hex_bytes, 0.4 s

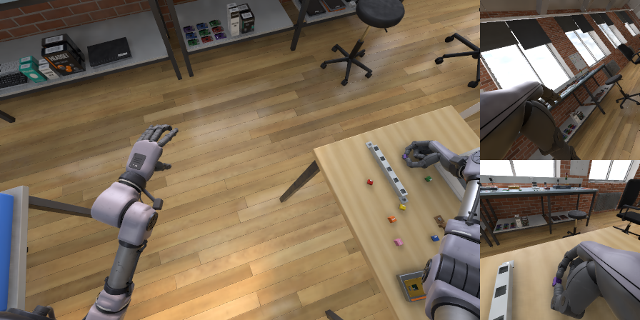R 581 677 276, -51 85 13, 38 9 92, 3, tips 16 31 109, 22 55 111, 5 44 74, -11 40 66, -27 38 59. L -212 575 260, 22 77 59, -20 63 -75, 96, tips 15 12 123, 26 -105 124, 5 -106 125, -16 -106 122, -40 -102 103. Base. Camera 683, 0 93 36, 100 0 0

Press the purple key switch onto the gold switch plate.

800800800800800800FFF80D8737D37F37A07C58007FF7C48008017C38017FF7D9800800800800800800000800800800800800800800800800800800800800800800800800800
